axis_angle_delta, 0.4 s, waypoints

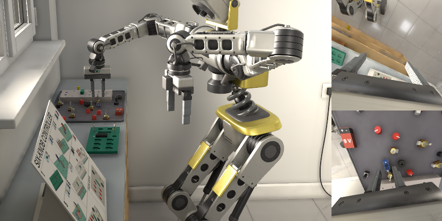R 391 -453 62, 0 0 -100, 98 -21 0, 31. L 321 312 223, 0 0 -100, 0 100 0, 110. Base. Camera 830 1588 710, -33 -89 -33, -94 34 1

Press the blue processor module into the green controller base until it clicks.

right position: -0.1 0.0 -2.0; rotation: -0.29 -0.19 -0.94 0.1
left position: 0.0 0.0 0.0
base: 0.0 0.0 0.0
